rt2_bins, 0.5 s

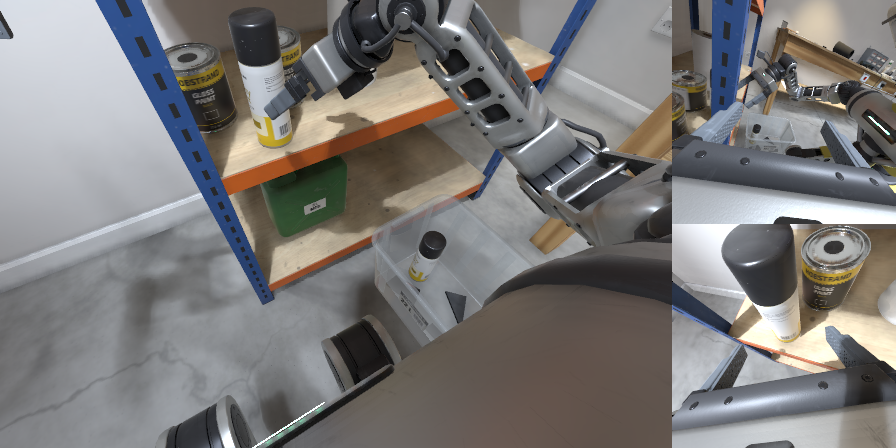R 495 -192 640, 65 34 -68, 46 -89 0, 110. L 426 91 787, -20 -97 -15, -97 17 14, 110. Camera 104 -36 880, 51 -28 -81, -49 -87 0

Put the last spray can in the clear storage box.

0 174 151 116 128 128 128 0 128 128 128 128 128 128 0
